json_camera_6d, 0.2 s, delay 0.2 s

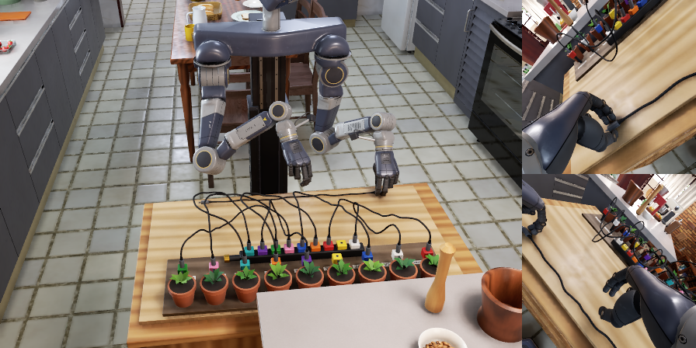R 136 17 1780, 5 84 54, 41 48 -78, 26, tips 15 26 124, 24 67 126, 6 68 125, -10 40 66, -21 39 59. L 410 55 1845, 1 83 56, -3 -56 83, 16, tips 15 -31 124, 24 -63 125, 6 -62 125, -10 -41 66, -21 -39 59. Base. Camera 1125, -2 -83 -56
{"right": {"position": [0.136, 0.017, 1.780], "rotation": [0.910, -0.263, 0.322, 0.413, 0.476, -0.777], "gripper": 0.026, "thumb": [0.015, 0.026, 0.124], "index": [0.024, 0.067, 0.126], "middle": [0.006, 0.068, 0.125], "ring": [-0.010, 0.040, 0.066], "little": [-0.021, 0.039, 0.059]}, "left": {"position": [0.410, 0.055, 1.845], "rotation": [-0.999, 0.026, -0.020, -0.031, -0.564, 0.825], "gripper": 0.016, "thumb": [0.015, -0.031, 0.124], "index": [0.024, -0.063, 0.125], "middle": [0.006, -0.062, 0.125], "ring": [-0.010, -0.041, 0.066], "little": [-0.021, -0.039, 0.059]}, "base": [0.000, 0.000, 0.000]}

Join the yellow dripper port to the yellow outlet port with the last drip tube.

{"right": {"position": [0.136, 0.017, 1.780], "rotation": [0.910, -0.262, 0.322, 0.413, 0.476, -0.777], "gripper": 0.026, "thumb": [0.015, 0.026, 0.125], "index": [0.024, 0.068, 0.126], "middle": [0.006, 0.068, 0.125], "ring": [-0.010, 0.041, 0.066], "little": [-0.021, 0.039, 0.060]}, "left": {"position": [0.410, 0.058, 1.847], "rotation": [-0.999, 0.027, -0.019, -0.031, -0.564, 0.825], "gripper": 0.014, "thumb": [0.015, -0.033, 0.124], "index": [0.024, -0.060, 0.125], "middle": [0.006, -0.060, 0.125], "ring": [-0.010, -0.041, 0.066], "little": [-0.021, -0.039, 0.060]}, "base": [0.000, 0.000, 0.000]}
